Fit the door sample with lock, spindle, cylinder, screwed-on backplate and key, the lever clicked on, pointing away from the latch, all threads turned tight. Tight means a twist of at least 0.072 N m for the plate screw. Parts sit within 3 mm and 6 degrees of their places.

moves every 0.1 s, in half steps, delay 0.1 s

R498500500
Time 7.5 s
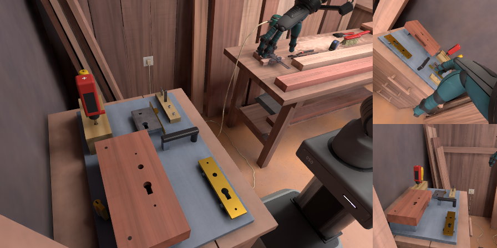C544 R568571399500600500408500461081t513490603i518589604m503590605e653533366

B502497500
B508491500
B515481500
B523472501
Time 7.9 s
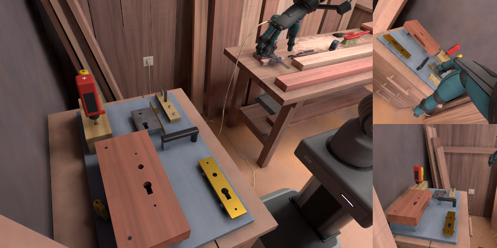C544 R566571400499600500408499461081t513490603i518589604m503590605e651533367

B530464501
B535458501
B538452501
B541449501
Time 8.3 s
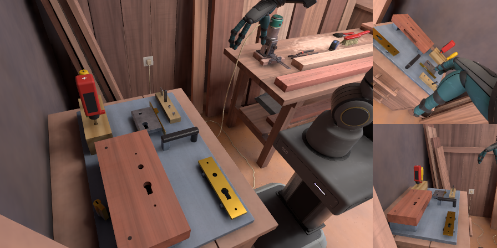C544 R547571410500600500408500461081t513490603i518589604m503590605e635533375

B542448501
B541450501
B539452500
B535457500
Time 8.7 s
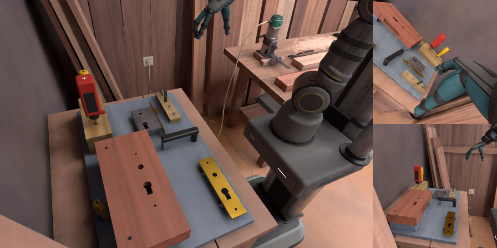C544 R522571423500600500408500460081t513490603i518589604m503590605e611533388

B530463501
B524471501
B517480500
B509490500
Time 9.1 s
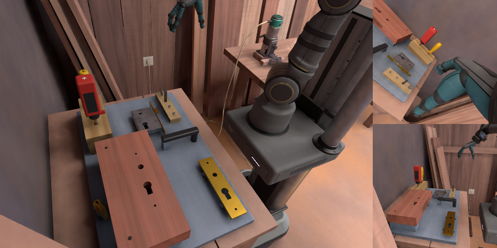C544 R505571431500600500408500460081t513490603i518589604m503590605e592533398

hold
hold
hold
hold
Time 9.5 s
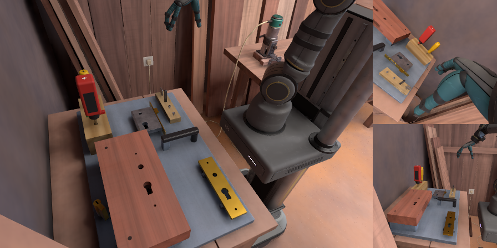C544 R504571432500600500408500460081t513490603i518589604m503590605e589533399

hold
Rm500499500
Ri498500500m500484499
Ri496500500m500463488
Ri496500500m501452468
Ri497500500m502462463
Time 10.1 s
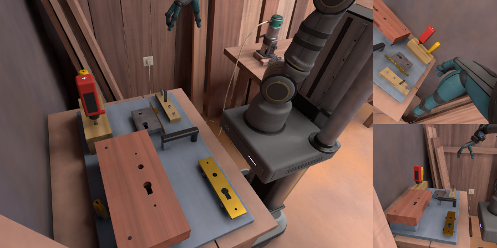C544 R504571432500600500408500460079t513490603i516589604m503574604e589533399

Rm502482471
hold
Rm500498494
Rm500500496
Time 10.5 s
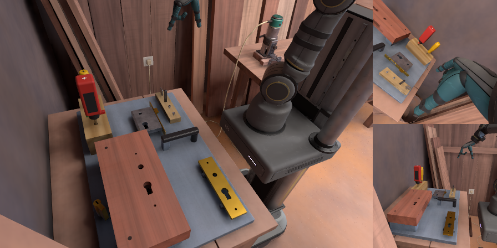C544 R504571432500600500408500460061t513489603i513589604m505537567e589533399

R492514490500492500500t500504501i500496501
R481534475500482500500t500517504i500484504m500500497
R468556460500470500500t500507502i500493502m500500499
R460570450500462500500t500498499i500502499
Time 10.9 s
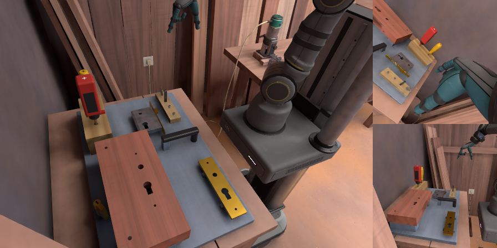C544 R503574430500600500410500456054t513494604i513584605m505537563e589533400

R457578446500458500500t500493498
R457580444500456500500
R459580444500456500500
R459580444500458500500
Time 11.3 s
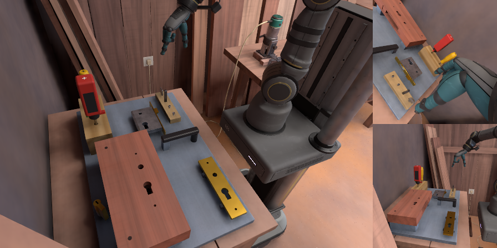C544 R495587421500600500424500435054t513493604i513582606m505536562e581532403

R457580444500458500500
R457580442500458500500
R457580444500456500500
R459580444500458500500
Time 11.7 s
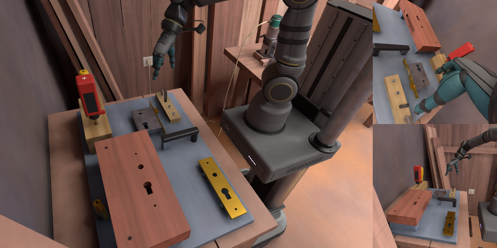C544 R488602410500600500444500417055t513493604i513582606m505536562e569533405

R460584446498460500500
R465590454500464500500
R475586466500474502500
R484576478500484502500
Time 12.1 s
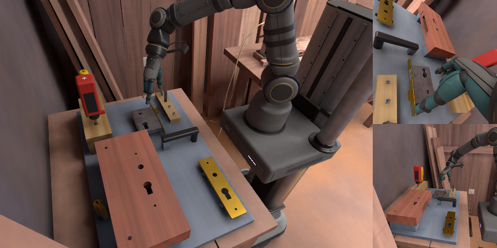C544 R481617401501600500467500406055t513492604i513582606m505536562e554537406

R494552490
hold
R500508500500500500500
R500500500
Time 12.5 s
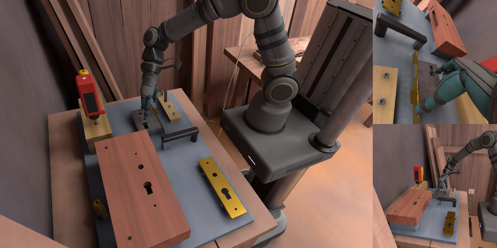C544 R479628398500600500474500403055t513492604i513582606m505536562e547541407

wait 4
R498498502
hold
hold
hold
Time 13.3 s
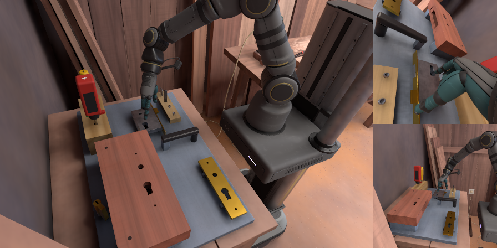C544 R479628398500600500474500403055t513492604i513582606m505536562e547541407

R500512498
R501526496
R501536496
R498534498
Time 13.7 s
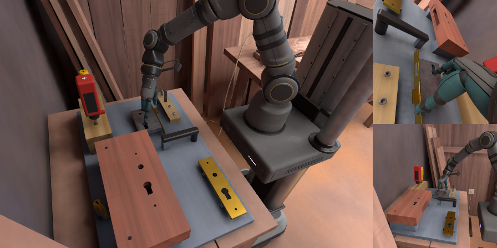C544 R479631398500600500474500403055t513492604i513582606m505536562e546541407

R498522500
hold
Ri500504499
Ri499505498
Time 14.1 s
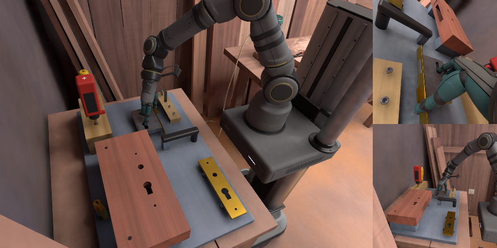C544 R479634398500600500474500403056t513492604i513584605m505536562e544542408

hold
R500500500t500505501i500498500
Rt500507500i500496500
Ri500499500
Rt500507501i500496501
Rt502522502i501480502m500500498
Rt503536500i502465500m500500497
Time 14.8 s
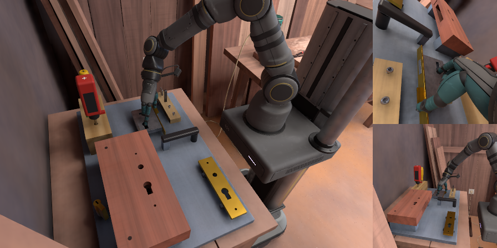C544 R479634398500600500474500403051t512496604i513582606m505536562e544542408

Rt503541497i502461498
Rt503542497i502464498m500500497
Rt503542497i502466497m500500497
hold
Rm500500497
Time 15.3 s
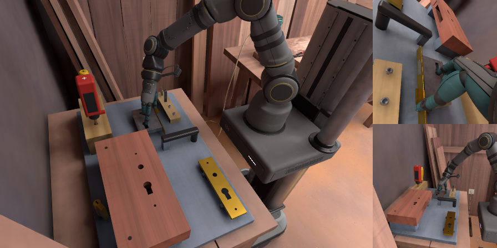C544 R479634397500600499474499403048t512496605i513577607m505537558e544542408

Rt503542496
R500496500
R504472501i502465497m500500498
R510442502
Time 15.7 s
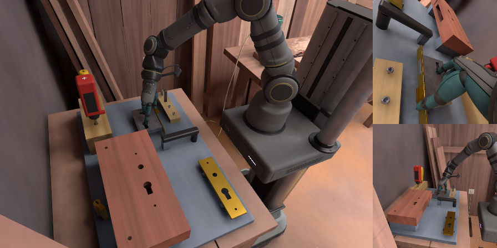C544 R479634398500600500474500403047t512498605i513578607m505537555e544542408

R523414499
R539404490m500501499
R551426456
R556458420
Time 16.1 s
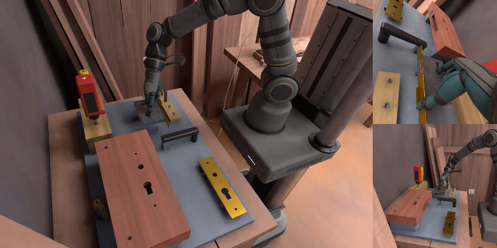C544 R483622397500600500474500403047t512498605i513578607m505537554e553538406

R556486391
R554496383
R554500381
R554500383
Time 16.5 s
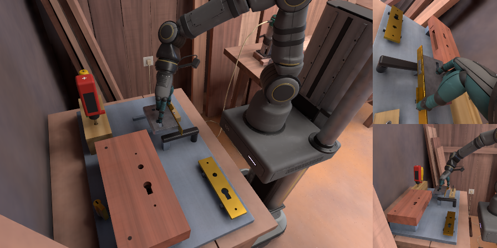C544 R493617381500600500474500403047t512498605i513578607m505538553e565534402

R552500382
R549504386498498500500
R542510392498494500500
R533518405498490500500t504540496
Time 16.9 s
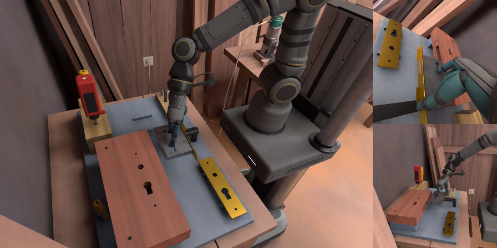C544 R503618359500600501474501403047t512498605i513578607m505538553e573533400

R523522421498488500500
R515520438498488500500
R508512463
hold
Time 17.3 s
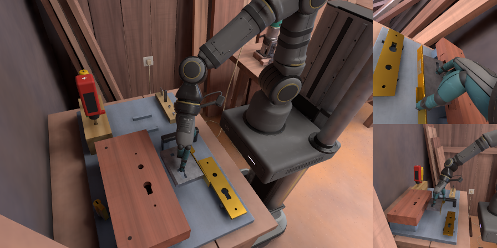C544 R508622344501600500481500402047t513498605i513578607m505538553e569533398

R498498498500498502500
hold
hold
R490496498498496500500
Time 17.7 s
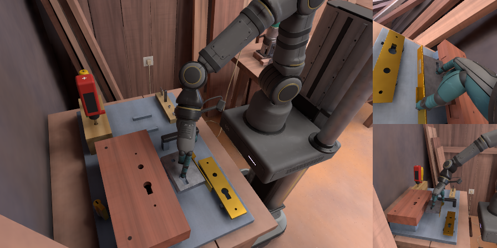C544 R508623341500600500483500402047t513498605i513578607m505538553e568533397

R483496494500494502500
R481496494
R485496495
R488496499
